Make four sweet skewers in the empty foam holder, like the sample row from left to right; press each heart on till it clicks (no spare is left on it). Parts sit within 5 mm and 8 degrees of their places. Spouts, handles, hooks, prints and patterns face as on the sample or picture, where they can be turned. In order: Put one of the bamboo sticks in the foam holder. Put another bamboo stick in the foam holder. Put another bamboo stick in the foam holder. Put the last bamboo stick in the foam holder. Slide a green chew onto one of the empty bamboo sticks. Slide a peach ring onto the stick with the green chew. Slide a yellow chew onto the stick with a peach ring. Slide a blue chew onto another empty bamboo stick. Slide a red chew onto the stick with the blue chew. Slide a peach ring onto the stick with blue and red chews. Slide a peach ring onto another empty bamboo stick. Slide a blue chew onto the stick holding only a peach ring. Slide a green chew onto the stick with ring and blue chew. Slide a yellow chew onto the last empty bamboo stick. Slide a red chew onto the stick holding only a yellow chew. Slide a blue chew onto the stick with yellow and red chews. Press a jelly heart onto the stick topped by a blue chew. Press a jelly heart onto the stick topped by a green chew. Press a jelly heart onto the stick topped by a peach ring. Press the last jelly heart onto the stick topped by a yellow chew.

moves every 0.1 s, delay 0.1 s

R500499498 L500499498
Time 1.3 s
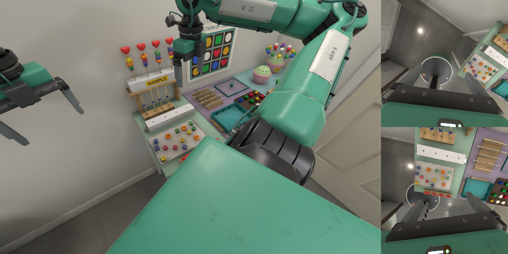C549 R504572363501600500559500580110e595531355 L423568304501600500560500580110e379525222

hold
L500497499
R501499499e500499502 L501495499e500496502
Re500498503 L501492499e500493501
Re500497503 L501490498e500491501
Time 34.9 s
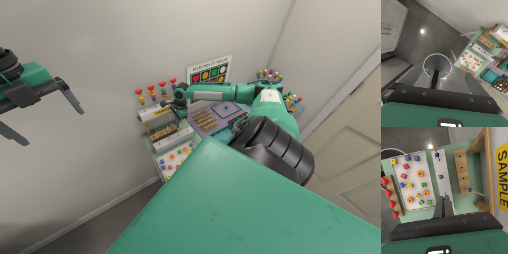C549 R483662388482598489447500585003e580592364 L423568304501600500560500580110e379525222

R502519499
R502512499
hold
R501504498
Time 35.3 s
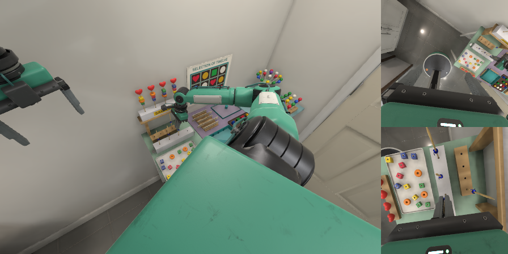C549 R484667388482598489447500585003e580593364 L423568304501600500560500580110e380525223

hold
R501504498501500500527
hold
hold
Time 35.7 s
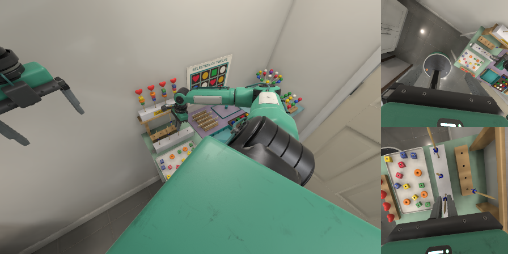C549 R484668388482598490447499585030e580594363 L423568304501600500560500580110e380525222

hold
R500496498500502500500
R497492498500508500500
R494489498500515500500
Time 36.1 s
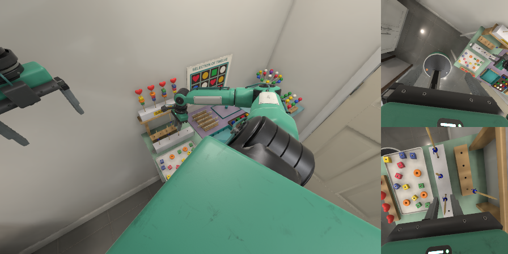C549 R483667387481598490451499587030e580593363 L423568304501600500560500580110e380525222

R492487499500519500500e497498502
R492486499500519500500
R492486499500519500500
R493486499500519500500
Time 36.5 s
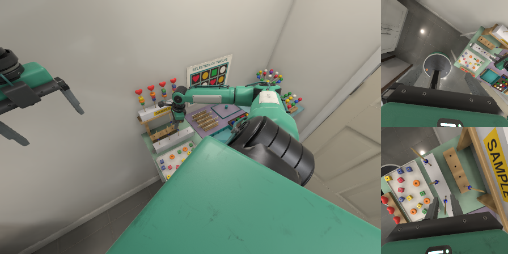C549 R480662387480598496477499597030e579592364 L423569304501600500560500580110e380525222

R493486500500519500500
R493486501500519500500
R493487503500520500500
R494488505500520500500
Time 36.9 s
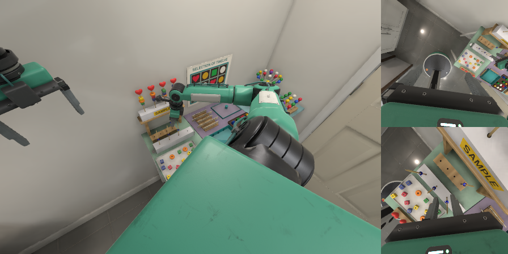C549 R477657388479598502506499600030e578593364 L423569304501600500560500580110e380525222

R495489508500519500500
R495491511500519500500
R496493512500519500500
R496495512500519500500
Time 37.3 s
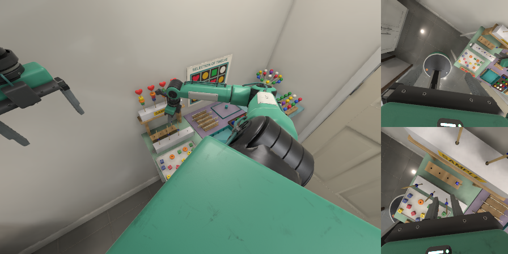C549 R475653393481598507534500594030e575595365 L423569304501600500560500580110e380525222

R497495513500519500500
R497495513500519500500
R497495513501519500500
R497495513501519500500
